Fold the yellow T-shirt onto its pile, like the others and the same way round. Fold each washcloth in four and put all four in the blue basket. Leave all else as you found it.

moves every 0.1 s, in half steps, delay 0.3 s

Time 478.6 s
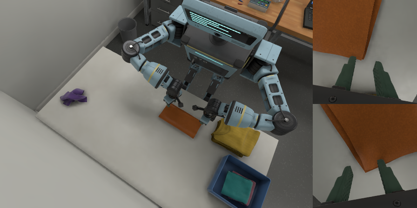C566 R526767368499600500423500436044e465693413 L574767338500600500556500583032e644697309

R488432513500524500500e490456526 L483432498500480500500e486460503
R490456507500518500500 L486456498e490478502
R496484502 L493484499500494500500e497492500
hold
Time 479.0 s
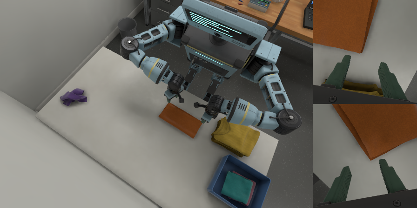C566 R526758372500600500419500442050e464688416 L574757338500600500553500585050e644692309

hold
hold
hold
R500500500500502500500 L494500497500496500500
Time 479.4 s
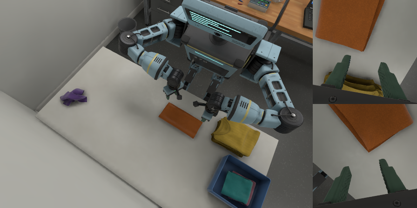C566 R525752373500600500414500448050e463684418 L572751338499600500547500588050e643688309

R499500501500504500500 L486500495500488500500
R494498503500504500500 L480502495500484500500
R493498504500506500500 L480502495500482500503
R493496504500506500500 L477500495500478500500
